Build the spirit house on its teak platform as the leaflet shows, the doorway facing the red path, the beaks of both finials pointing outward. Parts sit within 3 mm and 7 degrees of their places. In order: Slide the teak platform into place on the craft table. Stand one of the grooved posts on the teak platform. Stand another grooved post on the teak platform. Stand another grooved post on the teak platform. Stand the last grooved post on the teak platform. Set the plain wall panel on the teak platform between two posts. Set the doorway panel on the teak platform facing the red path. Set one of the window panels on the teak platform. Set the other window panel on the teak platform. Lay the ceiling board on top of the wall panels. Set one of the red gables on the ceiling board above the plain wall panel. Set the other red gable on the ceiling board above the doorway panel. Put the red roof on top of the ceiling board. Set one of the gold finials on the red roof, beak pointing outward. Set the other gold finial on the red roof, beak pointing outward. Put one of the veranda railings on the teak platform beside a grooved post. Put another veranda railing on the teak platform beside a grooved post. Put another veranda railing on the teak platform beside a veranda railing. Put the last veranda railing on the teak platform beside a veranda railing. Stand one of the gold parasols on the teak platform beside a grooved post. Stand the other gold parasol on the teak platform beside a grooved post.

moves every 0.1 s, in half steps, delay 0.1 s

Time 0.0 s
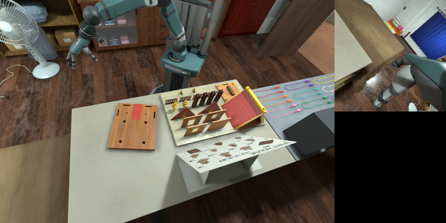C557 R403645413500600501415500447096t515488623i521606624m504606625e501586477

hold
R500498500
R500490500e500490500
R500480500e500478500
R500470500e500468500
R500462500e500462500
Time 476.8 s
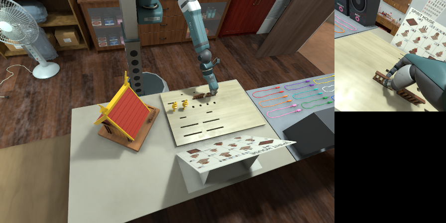C557 R589685409525597507527500404000t515536624i516558626m506544574e525581490

Rt500502499i500498499
Rt501505498i501495498m500500498
Rt501509496i502491496m500500497
Rm500500497
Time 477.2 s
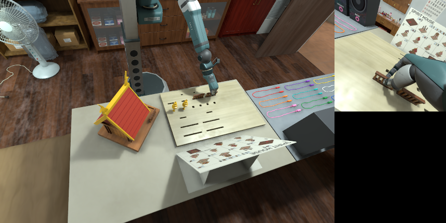C557 R589685409525597507527500404000t516537624i516556625m506544573e525581490

Ri501491497m500500497
Rm500500497
R500494500m500500497
R499482502m500500497
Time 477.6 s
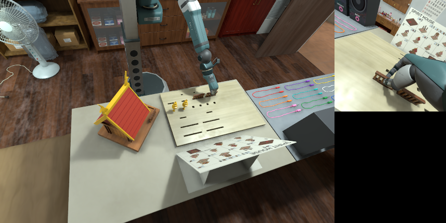C557 R588684409525597507527500404000t516538624i516556625m506544569e525581490

R499476502
R500476500m500500497
R500482500
R500490500
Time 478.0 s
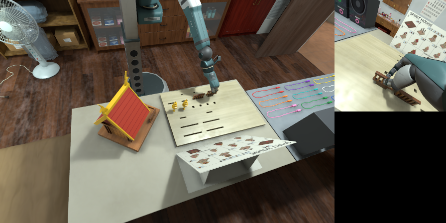C557 R588680409525597507527500404000t516538624i516556625m506544566e524577491

R500496500m500500497
hold
hold
hold
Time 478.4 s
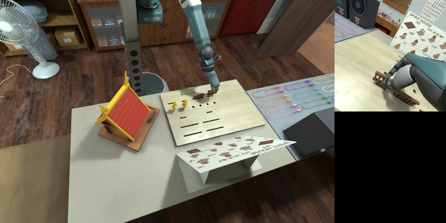C557 R588679409525597507527500404000t516538624i516556625m506544563e524577491

R500476500
R497450501
R487428501498502499500
R471426500498504499500
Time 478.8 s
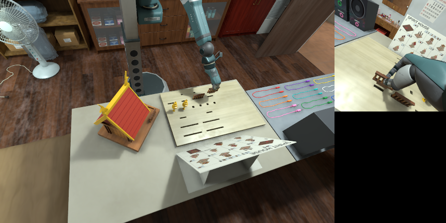C557 R586668409525597506526499403000t516538624i516556625m507544563e522570493

R441454495500508500500
R413490493500512500500
R400514491498514499500
R397524492497514501500
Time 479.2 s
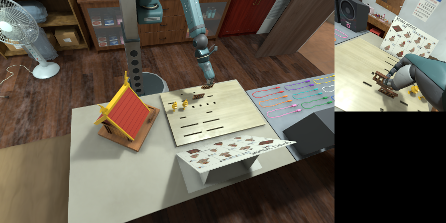C557 R568666408526596503517498401000t516538624i516556625m507544563e515560494

R397526492497514501500
R400526491497514501500
R405524492498514499500
R413522493498514499500
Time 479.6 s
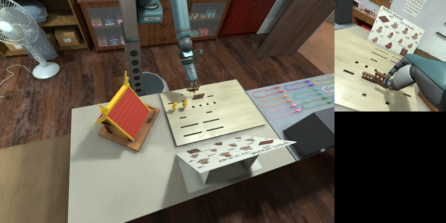C557 R547671406527596498506496400000t516538624i516556625m507544563e506558491

R432518493500510500500
R453512495499506502500
R475506498
R491502499500502500500
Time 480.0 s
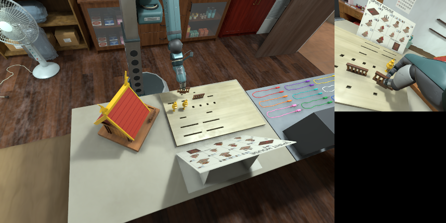C557 R539674405526596496502495400000t516538624i516556625m507544563e502558490

hold
hold
B500500499
B504500491
B510500475
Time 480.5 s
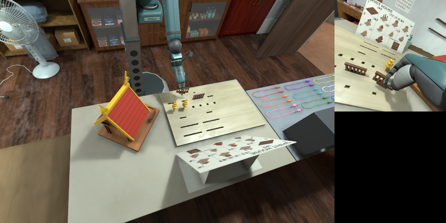C557 R538674405527596496501496400000t516538624i516556625m507544563e502558490

R500500500 B516499457
B520499444
B523499438
R500500500 B525499436
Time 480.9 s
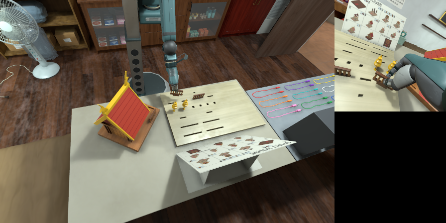C557 R524674398526596492487495401000t516538624i516556625m507544563e500558486

B524499438
B520499446
B515499459
B509500476
